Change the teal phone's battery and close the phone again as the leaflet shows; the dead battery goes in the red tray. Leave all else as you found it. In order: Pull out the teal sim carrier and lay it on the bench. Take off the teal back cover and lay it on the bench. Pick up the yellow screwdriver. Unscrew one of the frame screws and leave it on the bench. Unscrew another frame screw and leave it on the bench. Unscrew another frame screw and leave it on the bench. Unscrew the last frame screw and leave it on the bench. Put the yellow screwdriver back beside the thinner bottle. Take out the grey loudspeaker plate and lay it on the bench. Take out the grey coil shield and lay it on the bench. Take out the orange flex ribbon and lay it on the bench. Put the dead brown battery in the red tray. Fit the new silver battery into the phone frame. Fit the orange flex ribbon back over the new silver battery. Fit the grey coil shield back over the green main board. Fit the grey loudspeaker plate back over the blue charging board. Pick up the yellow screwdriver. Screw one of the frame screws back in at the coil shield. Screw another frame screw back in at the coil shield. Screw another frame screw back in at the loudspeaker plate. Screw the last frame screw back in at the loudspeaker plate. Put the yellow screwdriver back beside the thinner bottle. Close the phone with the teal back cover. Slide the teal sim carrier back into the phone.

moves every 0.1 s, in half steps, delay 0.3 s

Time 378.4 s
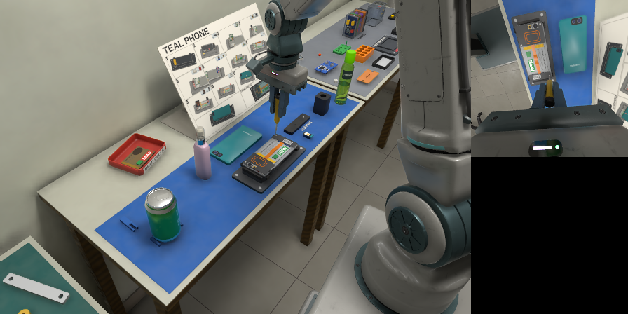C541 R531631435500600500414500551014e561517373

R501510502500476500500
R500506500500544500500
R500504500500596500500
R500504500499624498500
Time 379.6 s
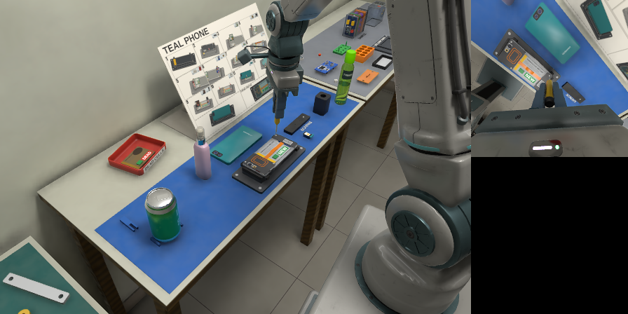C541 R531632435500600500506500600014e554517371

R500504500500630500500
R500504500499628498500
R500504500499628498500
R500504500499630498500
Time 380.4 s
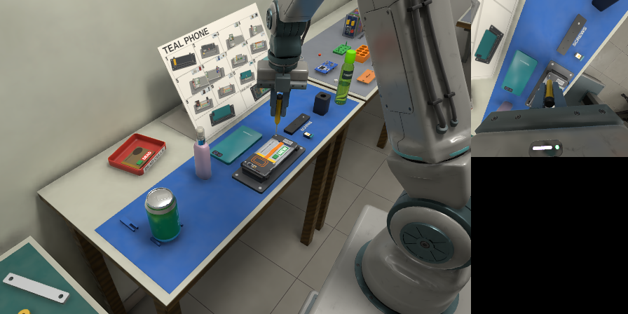C541 R531631436500600500596500473014e542520366

R502504499500630497500
R502504499500630497500e449520483
R500504500499630498500
R500504500499630498500
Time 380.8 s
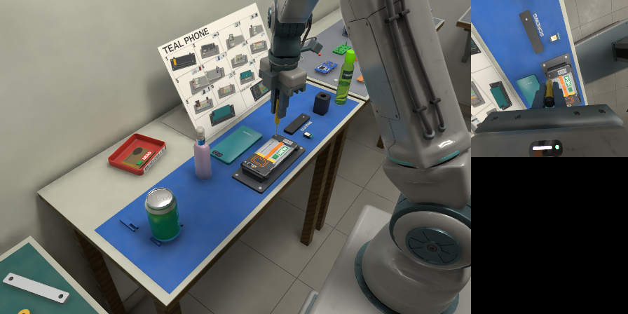C541 R531631436500600500539500408014e535522364

R499504498499630498500
R499504498500628497500
R499504498500620497500
R500504500499580498500
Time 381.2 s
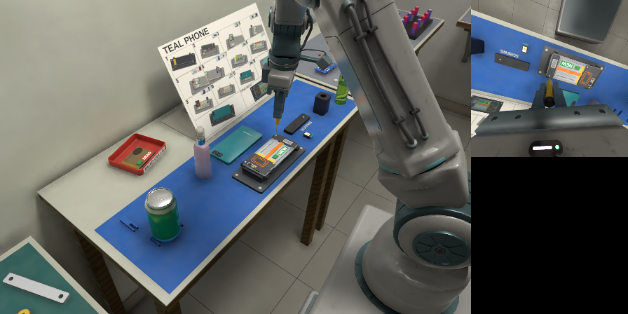C541 R532631436499600500452499412014e526526361

hold
R500504500500508500500
hold
hold
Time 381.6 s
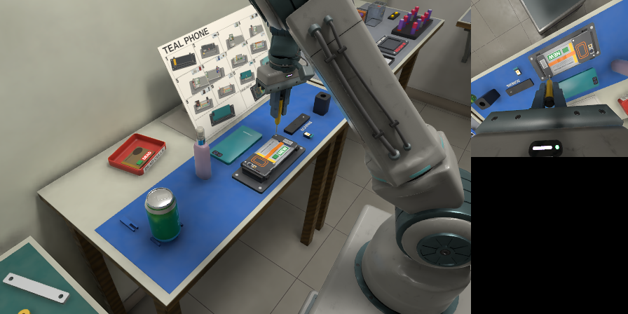C541 R532631436500600500412500452014e519531359

R500500500
R500496500500494500500
R500494500500452500500
R500496500500406500500
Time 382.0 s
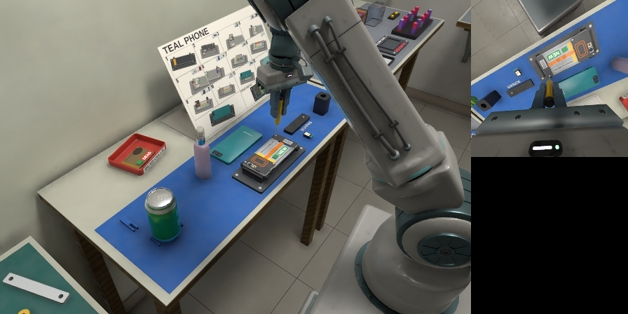C541 R532631436500600500412500452014e519531359

R500498500501380502500
R500498500501374502500
R500498500501374502500e544478512
R501500502501374502500
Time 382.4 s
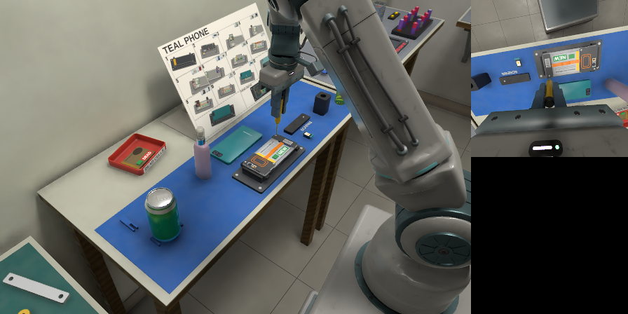C541 R532631435500600500450500414014e526526360

R501500502501374502500
R500498500501374502500
R500498500500374500500
R498500501500372500500
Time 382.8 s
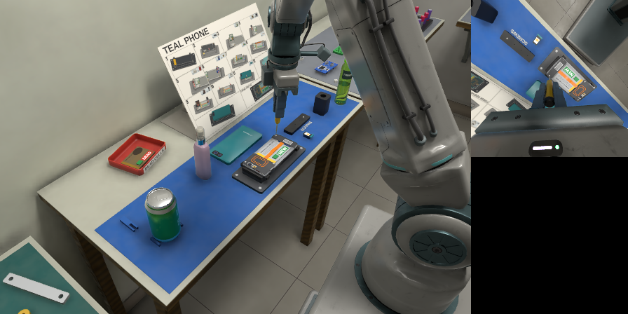C541 R532631436500600500536500407014e535522363

R498500501500372500500
R500500500500374500500
R499498498501374502500
R500500500500374503500
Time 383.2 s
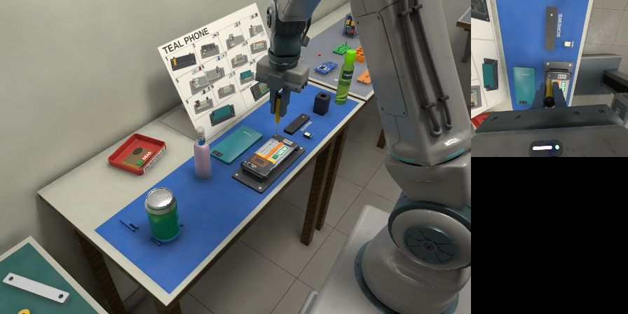C541 R531631436500600500598500481014e542519366

R500500500498374501500
R500500500500374500500
R499500498501374502500
R499500498501374502500
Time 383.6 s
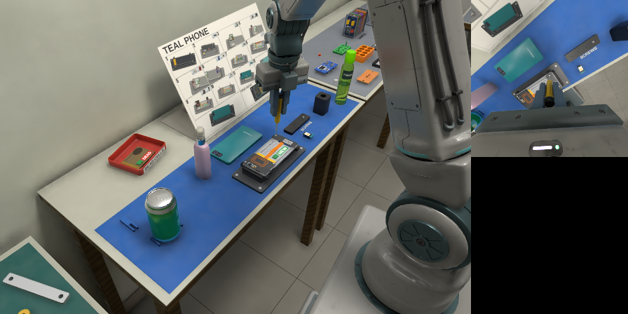C541 R531631436500600500583500556014e549518368

R500500500500374500500
R500500500500374500500
R500498500501372502500
R500498500501372502500
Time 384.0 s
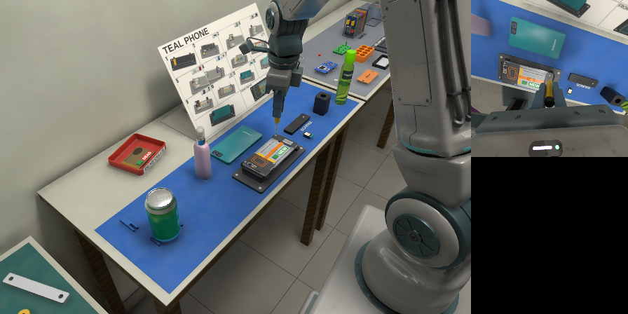C541 R531631435500600500497500600014e554517370

R502500499501374502500
R500500500500374500500
R500500500500374500500
R500500500500382500500
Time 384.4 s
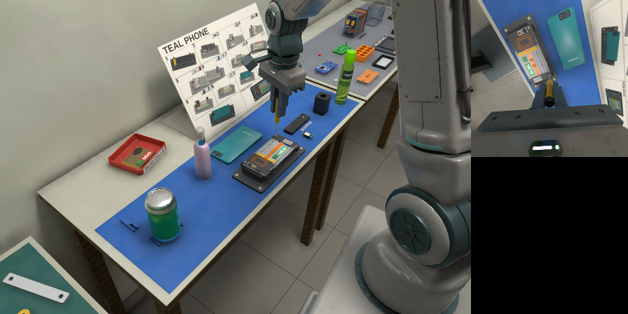C541 R531631435500600500427500568014e559517372

R502506499500424500500
R500510500500476500500e495502504
R499508498500544500500
R500504500500596500500
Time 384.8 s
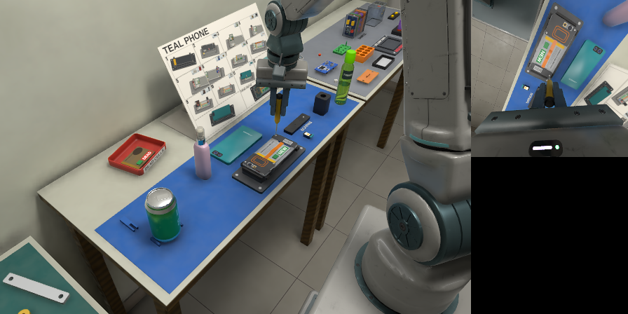C541 R531631435500600500400500499014e563517374

R500504500500622500500
R500504500500628500500
R500504500499630498500
R500504500500630500500
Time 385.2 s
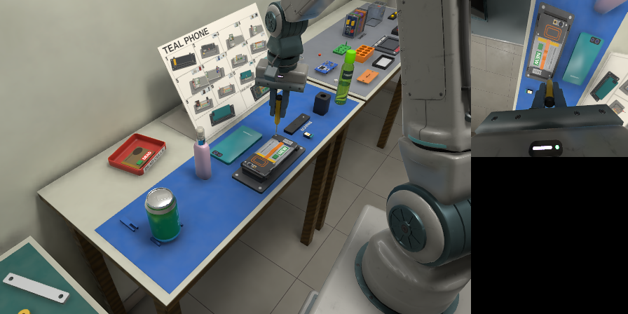C541 R531632435500600500412500548014e559517373

R500504500499630498500
R500504500499630498500
R500504500499630498500
R500504500500628500500
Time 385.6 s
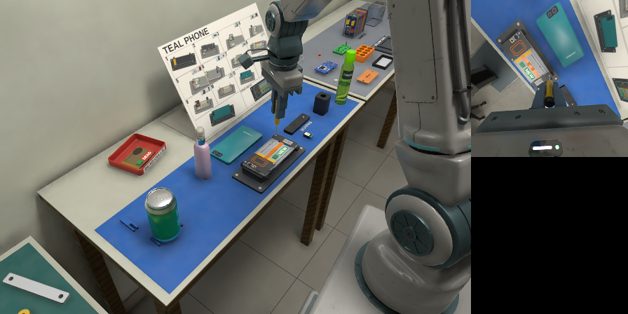C541 R531632435500600500494500600014e555517371

R500504500500628500500e467506489
R500504500499630498500
R500504500499630498500
R500504500499630498500
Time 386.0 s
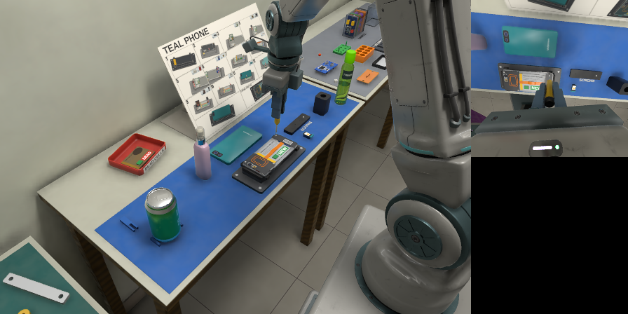C541 R531632436500600500566500575014e550518369

R500504500500630500500
R500504500499630498500
R500504500499630498500
R500504500499630498500e457514487
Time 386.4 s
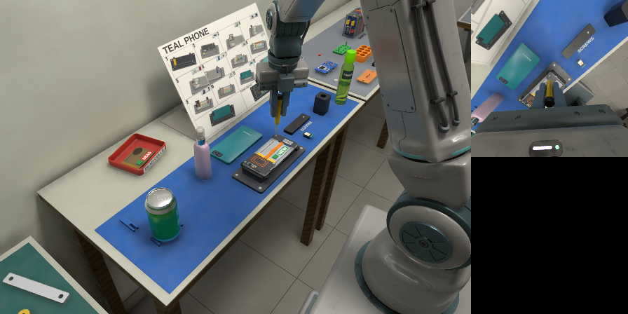C541 R531632436500600500600500495014e543519367

R502504499500630500500
R502504499499628498500
R500504500499628498500
R500504500499630498500
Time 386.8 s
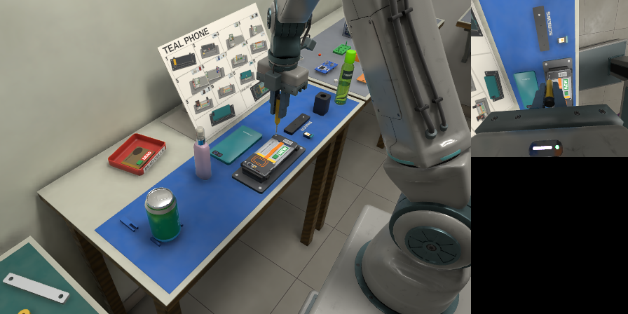C541 R531632436500600500558500418014e536522364

R499504498500630497500e443530483
R499504498499630498500
R499504498499630498500
R500504500499622498500
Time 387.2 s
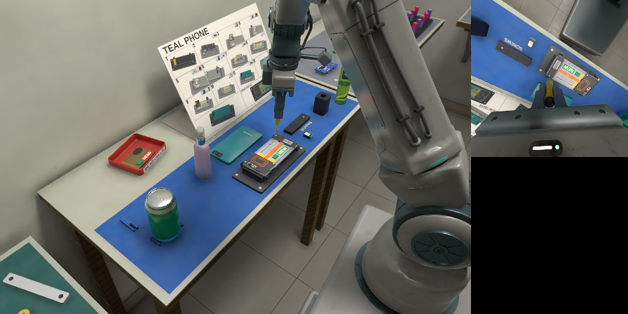C541 R532631436499600500473500404014e527526361

R500504500499580498500
hold
hold
hold
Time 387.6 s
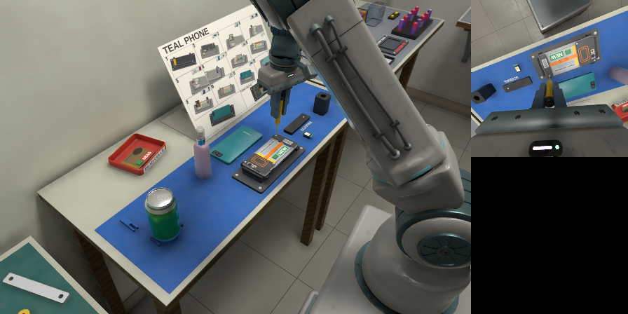C541 R532631436500600500412500452014e518531359

R500500500
R500496500500494500500
R500494500500452500500
R500496500500406500500
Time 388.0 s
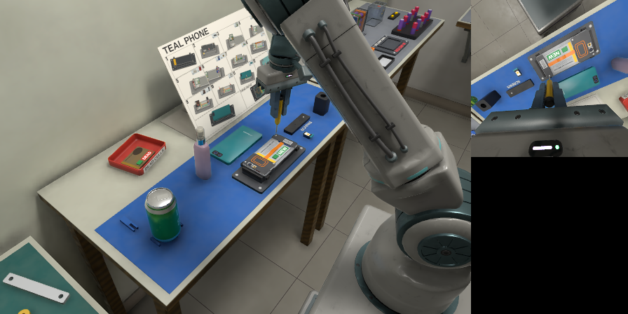C541 R532631436500600500412500452014e518532359

R500498500501380502500
R498498501501374502500
R500498500501374502500
R500500500501374502500
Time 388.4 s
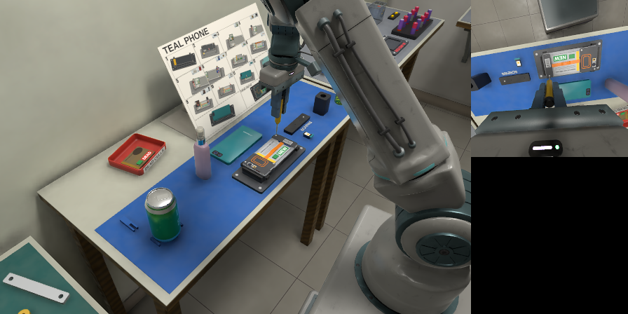C541 R531631435500600500460500408014e524527360

R500500500501374502500
R500498500501374502500
R500498500500374500500
R500500500500374500500
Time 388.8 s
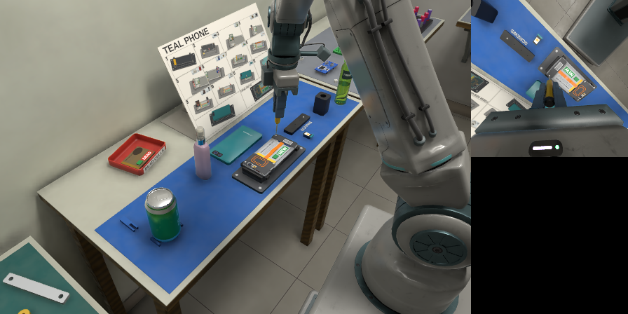C541 R531631436500600500536500407014e534522363

R498500501500374500500
R500500500500374503500
R500498500500372503500e526494509
R500500500501372502500
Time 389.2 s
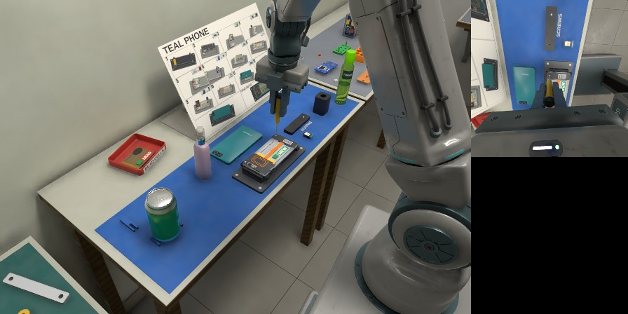C541 R531631436500600500595500470014e542520366

R499500498500374500500
R500500500500374500500
R500500500501374502500
R500500500501374502500
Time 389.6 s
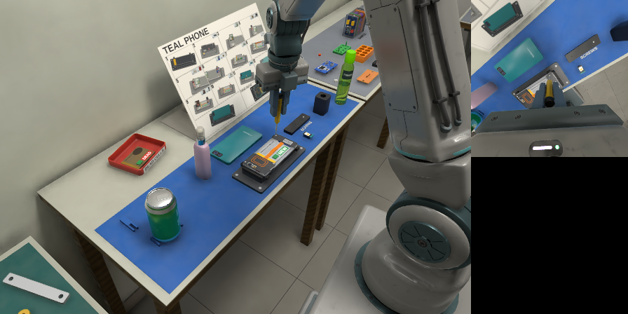C541 R531631435500600500576500565014e548518368

R500500500500374500500
R500500500500374500500
R500500500501374502500
R502498499501374502500
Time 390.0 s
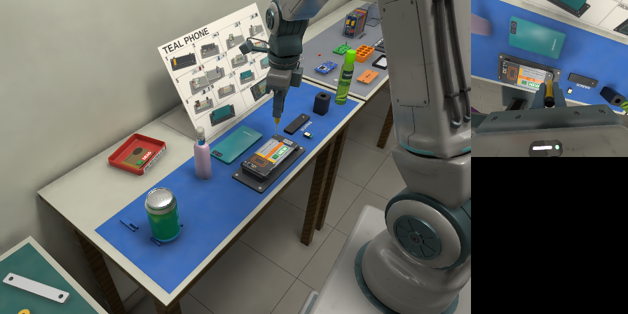C541 R531631435500600500508500600014e553518370

R500498500500372500500
R499500498500372500500
R499500498500374500500
R502500499501382502500
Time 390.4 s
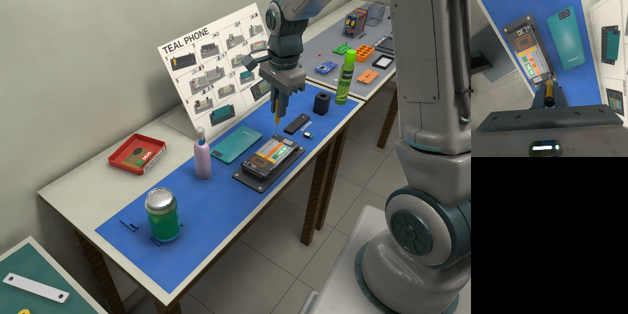C541 R531631435500600500427500569014e558517372

R500504500500424503500
R500510500498478501500
R500508500500544500500
R500504500499594498500
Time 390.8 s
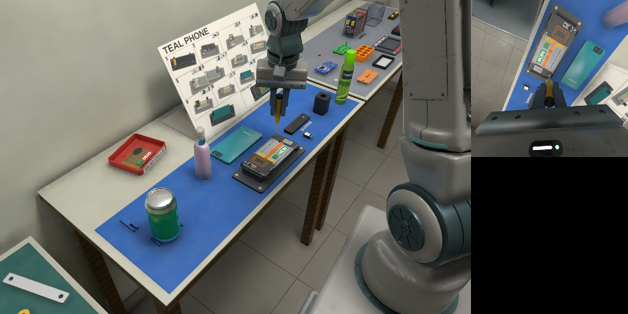C541 R531631435500600500400500499014e562517374

R500504500500622500500
R500504500499628498500
R500504500499628498500
R500504500499630498500
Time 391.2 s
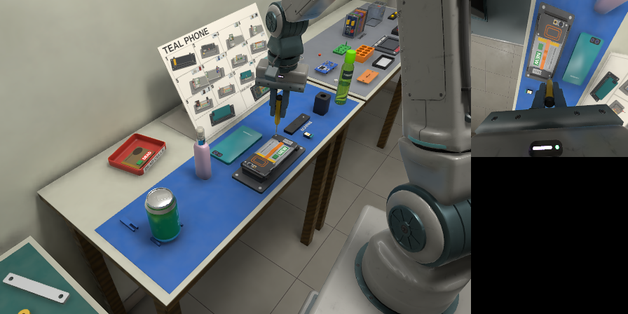C541 R531632435500600500418500558014e559517373

R500504500499630498500e467502489
R500504500499630498500
R500504500499628498500
R500504500499628498500
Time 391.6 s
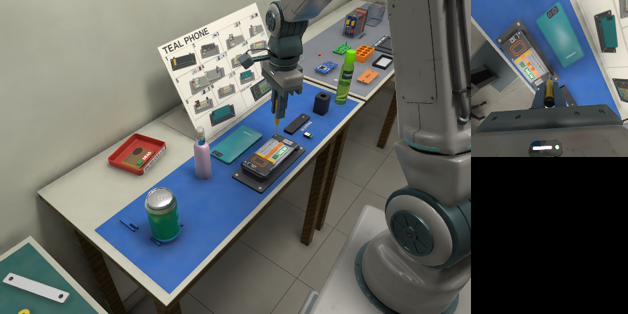C541 R531632435500600500494500600014e554518371

R500504500499630498500
R500504500499630498500
R500504500499628498500
R500504500499628498500
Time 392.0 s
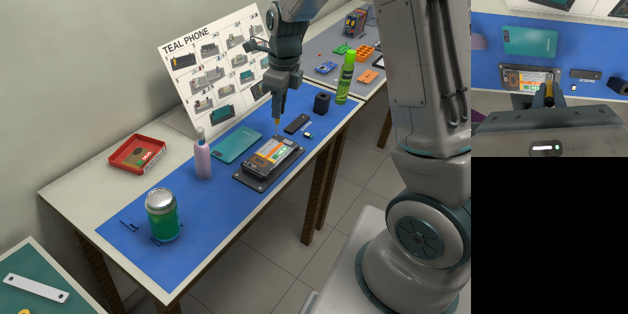C541 R531632436500600500566500575014e549518369

R500504500499630498500e461510486
R500504500500630497500
R500504500500630497500
R500504500499628498500
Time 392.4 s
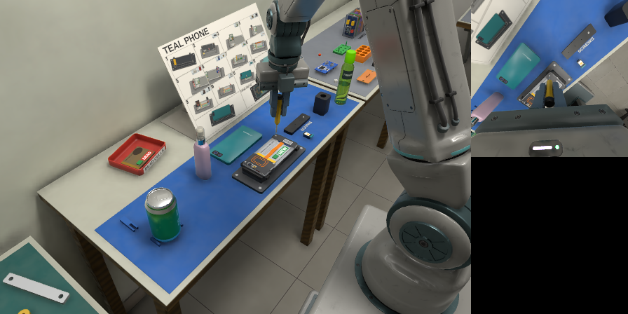C541 R531632436500600499600500495014e543520367

R502504499500628500500
R500504500499630498500
R499504498499630498500e447522485
R499504498499630498500
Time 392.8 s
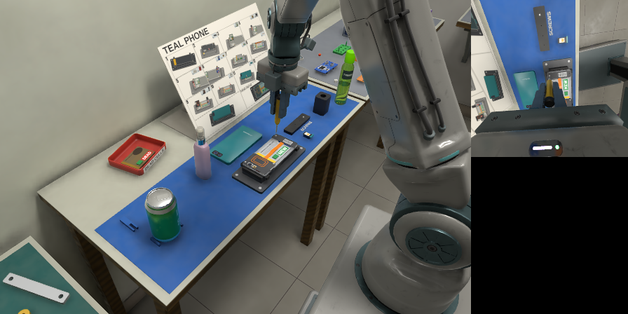C541 R531632436500600500559500419014e535522364

R499504498500628497500
R500504500499628498500
R500506500499630498500
R500506500499630498500
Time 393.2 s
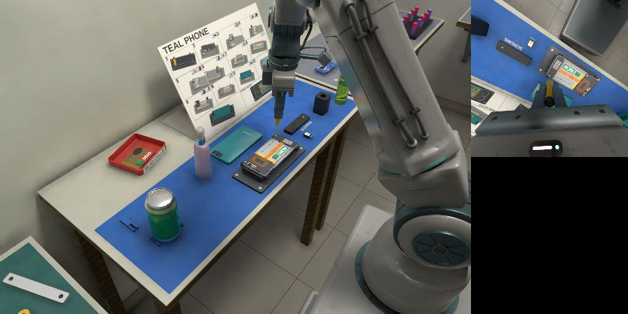C541 R532631436500600500473500404014e526526361

R499506498499630496500
R499506498497620497500e444548487
R499504498499580498500
hold
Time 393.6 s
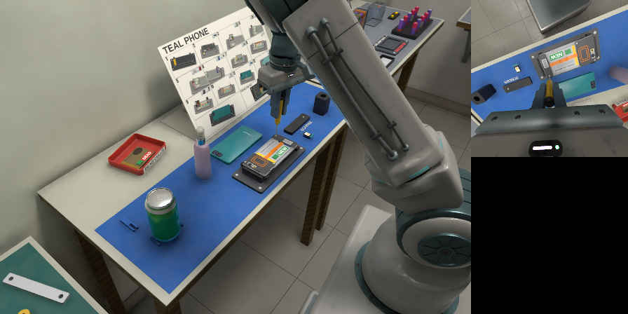C541 R532631436499600500408499461014e516533359

hold
hold
hold
R500504500500502500500
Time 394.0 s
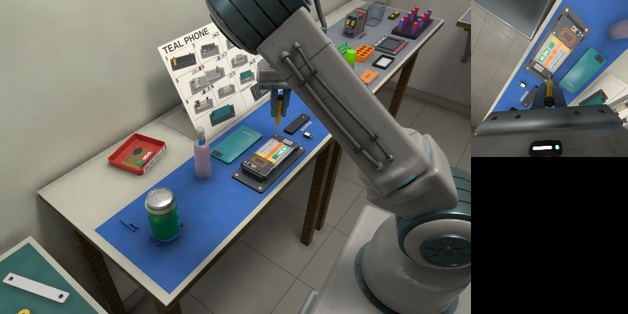C541 R532631436500600500400500494014e511537358

hold
R500502500
R500498500
R500494500500474500500
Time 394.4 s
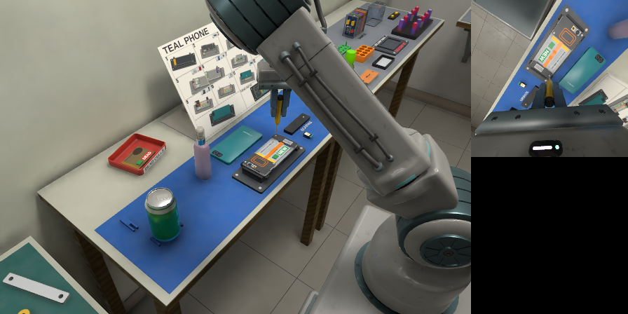C541 R532631436499600500400499494014e511537358

R500494500500426500500
R500496500501390502500
R500500500501376502500
R500500500501374502500
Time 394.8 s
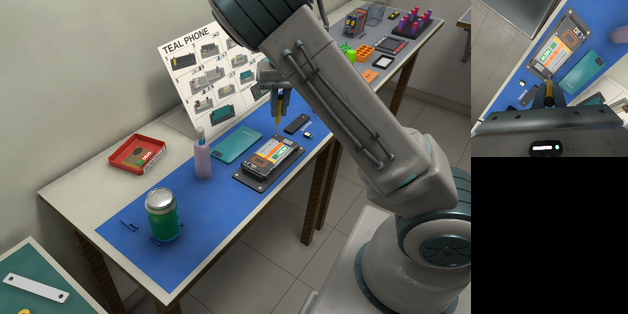C541 R532631435500600499404500472014e514535358

R500498500501374502500
R500500500501400502500
R500506500501448502500
R498510501500512500500
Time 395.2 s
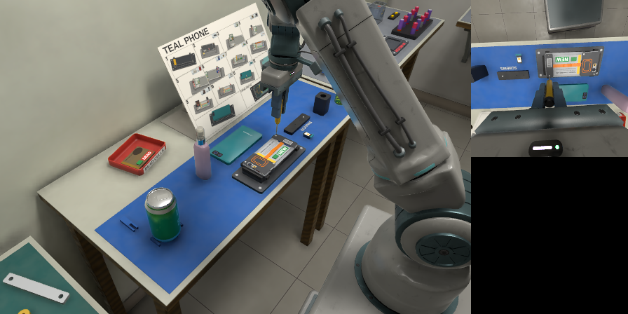C541 R531631435500600500470500405014e525527360

R500506500499572498500
R500506500499610498500e447532487
R499506498499624498500
R499506498499626498500
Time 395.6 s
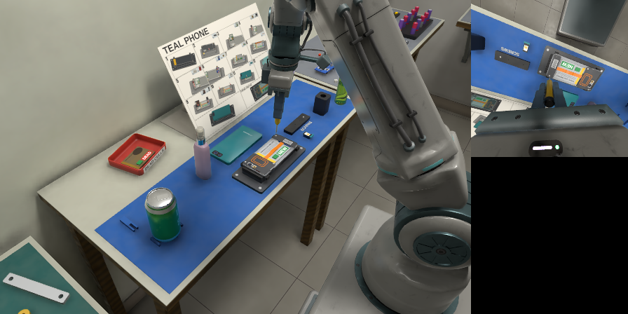C541 R532631436500600500462500407014e525527361

R499506498499626498500
R500506500499600498500
R500506500499554498500
hold
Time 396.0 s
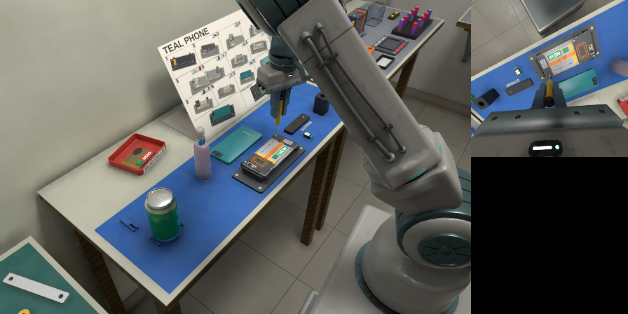C541 R532631436499600500402499478014e515534358

hold
hold
hold
R500498500502496499500
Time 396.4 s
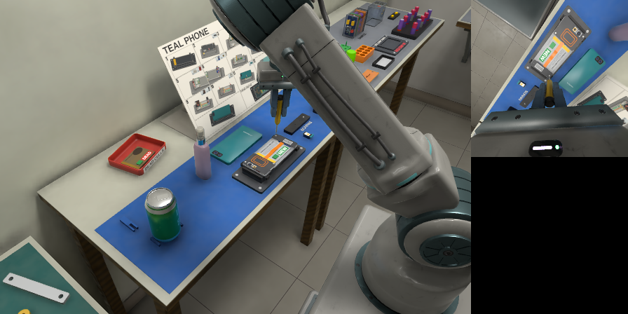C541 R532631436499600500400499491014e512537358

R503490503502488499500
R508488512500468500500
R515490521500448500500
R520492530500426500500
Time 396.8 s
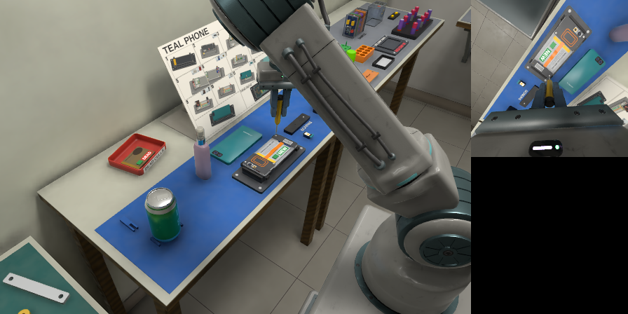C541 R532631436500600500401500487014e513536357

R524492532501412502500
R527492535501406502500
R528494536501406502500
R526496536501406502500e537490537
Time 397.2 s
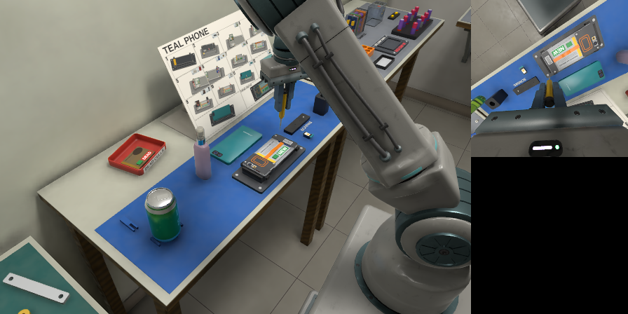C541 R535629441500600500418500442014e519532363

R526498536501404502500
R527498535501404502500
R527500535501404502500
R527504535501406502500
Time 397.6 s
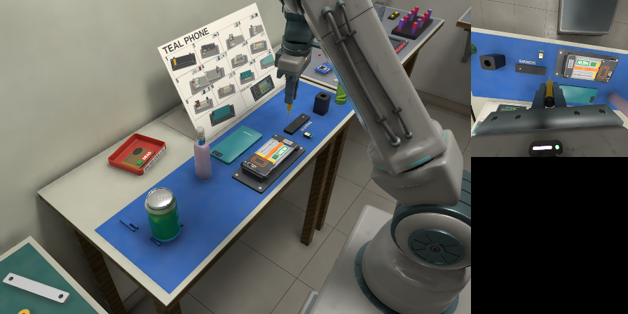C541 R541628448500600500472500404014e528529371

R524508535503406500500
R526514533502406499500
R524518535500406500500
R526522533500410500500
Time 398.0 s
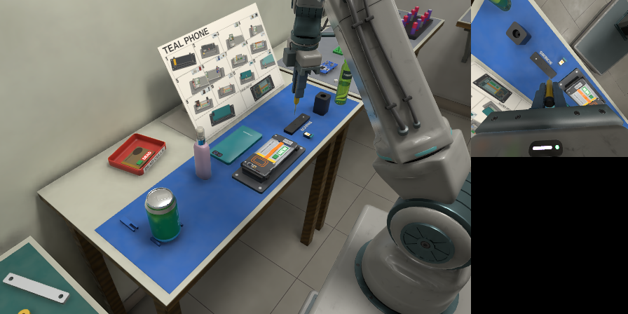C541 R547629455500600500538500407014e536529378

R524524532501416502500
R519522526501428502500
R514518520500444500500
R509512513500462500500
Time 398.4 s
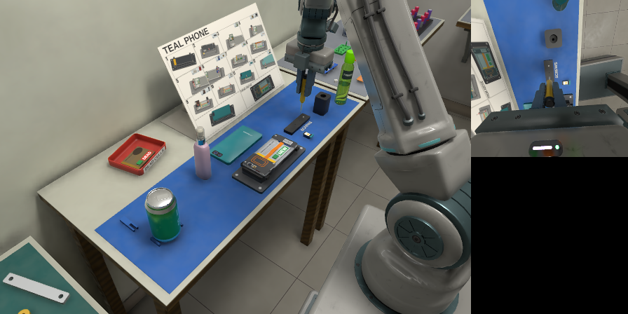C541 R552633462500600500586500448014e543530386

R507506508500476500500
R504504505
hold
R500500500500500500500
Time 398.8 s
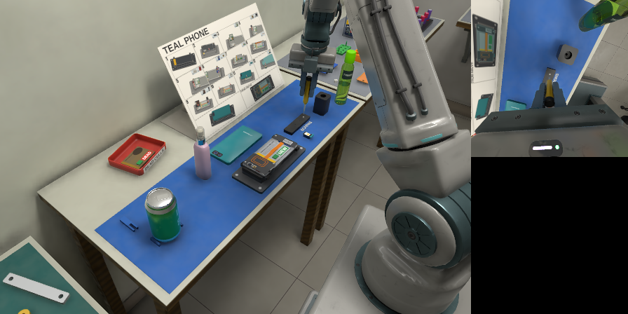C541 R554636465500600500598500478014e546532390

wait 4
R499504498
R500508497
R500508497
R500506497
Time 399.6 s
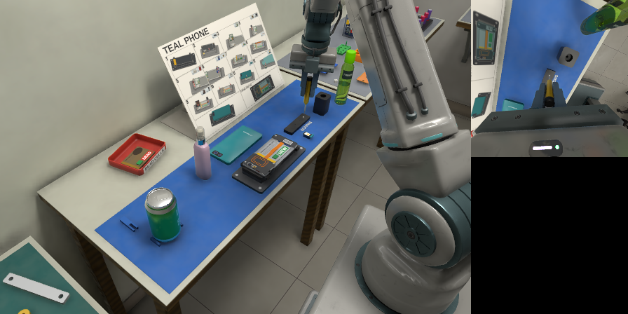C541 R554637465500600500598500478014e546532391

R500506500
R500506500
hold
hold
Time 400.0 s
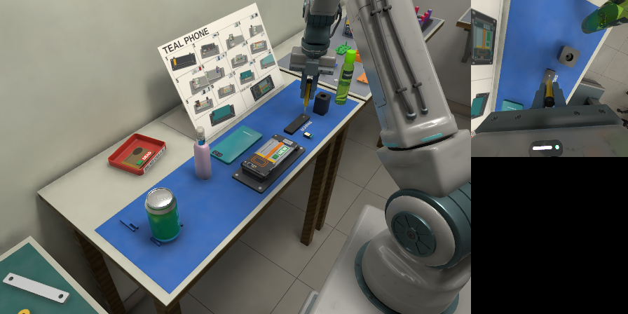C541 R554638465500600500598500478014e546533391

R500498500
R500494500
R500488500
R500486500
R500488500
R500492500
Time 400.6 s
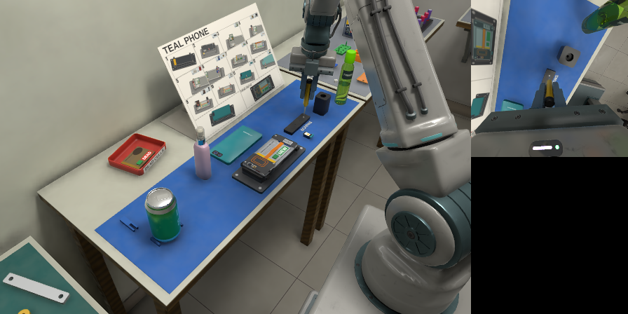C541 R554638465500600500598500478014e546532391

hold
hold
hold
R499496496500490500500
